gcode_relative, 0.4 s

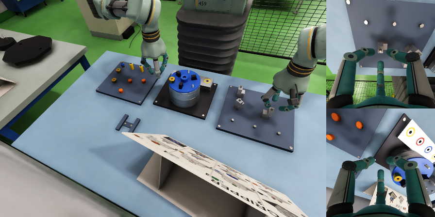R 466 -119 124, 1 0 -100, -7 100 0, 32, tips 0 -24 147, 21 12 146, -21 12 147. L 451 333 84, 0 0 -100, 54 -84 0, 31, tips 0 24 146, 21 -12 146, -20 -12 146. Base. Camera 937 171 590, -52 -32 -79, -41 91 -10

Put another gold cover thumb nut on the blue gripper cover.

T1 G91 G1 X-14.0 Y-71.5 Z-8.7 A0.1 B-0.1 C16.5 S32.7
T2 G91 G1 X0.0 Y0.0 Z0.0 A0.0 B0.0 C0.0 S31.6
